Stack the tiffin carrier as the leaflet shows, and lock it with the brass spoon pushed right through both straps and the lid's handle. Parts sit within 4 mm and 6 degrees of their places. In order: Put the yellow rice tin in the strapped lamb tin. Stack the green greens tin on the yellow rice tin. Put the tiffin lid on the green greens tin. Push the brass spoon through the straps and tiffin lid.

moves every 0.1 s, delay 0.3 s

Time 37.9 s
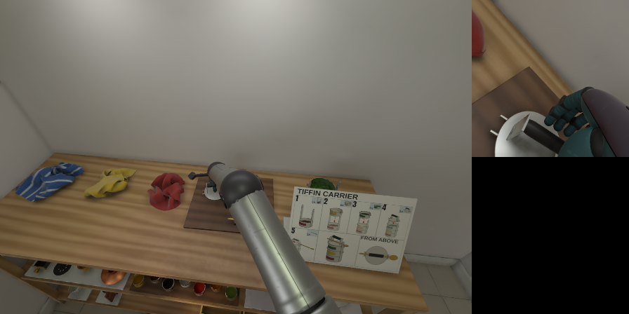C541 R475700424500600500485500599044t515517624i521577626m504577625r488577622l473579609e504596329

Rt500509501i501496501m500496501r499495500
Rt500509501i501496501m499496501r499495500
Rt500509500i501496500m499496501r500495500
Rt501511499i500496500m500496501r501495500
Rt502511499i500496500m500496501
Rt502511499i500496500m500496501r500498500
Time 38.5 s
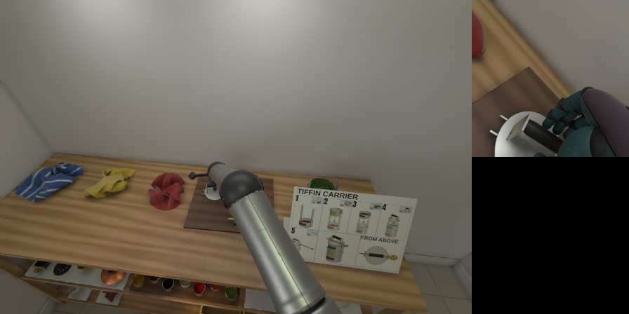C541 R475700424500600500485500599030t515526625i522571626m503572626r487572622l473579609e504596329

Ri500496500m500495500
Rt501513497i500496500m501494499r500498500
Rt501516495m501494499
Rt500516495m501494499r500497500
Rt499515495i499496500
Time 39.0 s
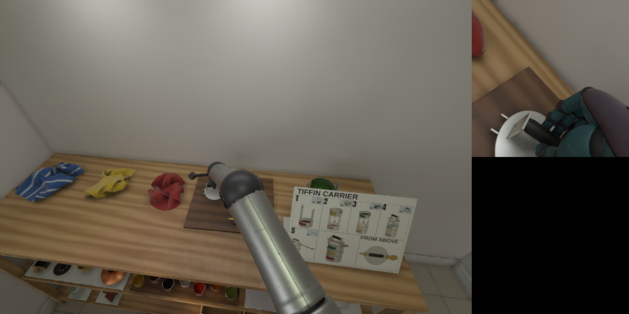C541 R475700424500600500485500599015t517537625i522567627m503567627r487568622l473579609e504596329

Rt497513495i499495500r499497499
Rt496511496
R501497498
R503487498
R507474498
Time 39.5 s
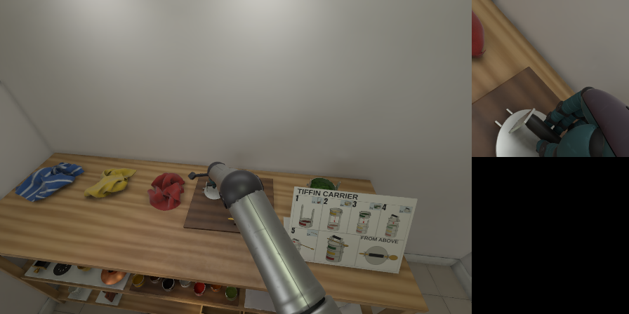C541 R475700424500600500485500599012t517541624i521569628m504566628r487566622l472579609e504596329

R519460496
R532452494
R545451492500501500500
R552456490
R558462489500502500500
